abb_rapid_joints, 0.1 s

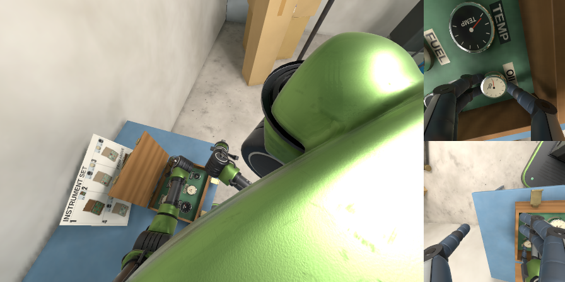R joints -7 -38 130 -51 -70 -101, 296 -301 216, 20 -16 -97, -47 85 -24, 85, tips 0 -51 145, 12 51 146, -12 51 146. L joints -51 13 62 -40 -58 -106, 427 -117 52, 0 0 -100, 99 11 0, 34, tips 0 27 145, 12 -26 146, -12 -24 146. Torso joints 816. Base. Head -43 62. Camera 78 -45 1003, 34 -32 -88, -69 -73 0
T_ROB_R: MoveAbsJ [-7.4,-38.5,130.4,-50.6,-69.9,-101.5], vmax, fine, tool0;
T_ROB_R: g_MoveTo 85.2;
T_ROB_R: Set_thumb [0.0,-51.5,145.1];
T_ROB_R: Set_index [11.5,51.0,146.3];
T_ROB_R: Set_middle [-11.5,50.7,146.5];
T_ROB_L: MoveAbsJ [-51.4,12.8,62.2,-40.1,-57.8,-105.5], vmax, fine, tool0;
T_ROB_L: g_MoveTo 34.5;
T_ROB_L: Set_thumb [0.0,26.6,145.2];
T_ROB_L: Set_index [11.5,-25.6,146.1];
T_ROB_L: Set_middle [-11.5,-24.5,145.8];
Set_torso [816.0];
Set_base [0.0,0.0,0.0];
Set_head [-43.3,62.1];

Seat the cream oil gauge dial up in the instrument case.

T_ROB_R: MoveAbsJ [-7.3,-38.5,130.4,-50.6,-69.9,-101.5], vmax, fine, tool0;
T_ROB_R: g_MoveTo 60.9;
T_ROB_R: Set_thumb [0.0,-39.2,145.1];
T_ROB_R: Set_index [11.5,38.6,146.3];
T_ROB_R: Set_middle [-11.5,39.3,146.5];
T_ROB_L: MoveAbsJ [-51.4,12.8,62.0,-40.2,-57.7,-105.4], vmax, fine, tool0;
T_ROB_L: g_MoveTo 21.5;
T_ROB_L: Set_thumb [0.0,27.6,145.2];
T_ROB_L: Set_index [11.5,-26.6,146.1];
T_ROB_L: Set_middle [-11.5,-25.5,145.8];
Set_base [0.1,-0.1,0.0];
